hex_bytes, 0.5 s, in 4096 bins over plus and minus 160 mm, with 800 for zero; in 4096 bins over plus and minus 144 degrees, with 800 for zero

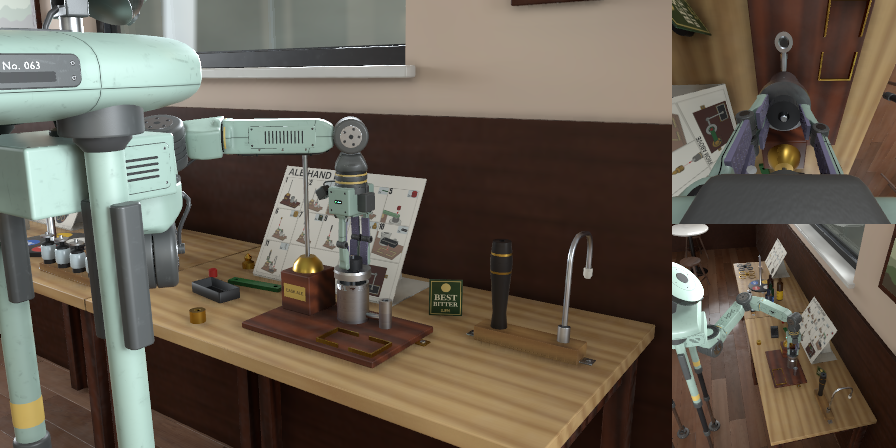R 26 377 1327, 0 100 0, -63 0 -78, 38. Base. Camera 522, 0 23 97, 100 2 0

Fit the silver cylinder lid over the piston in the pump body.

7FE7FE89E800800800C30800800800
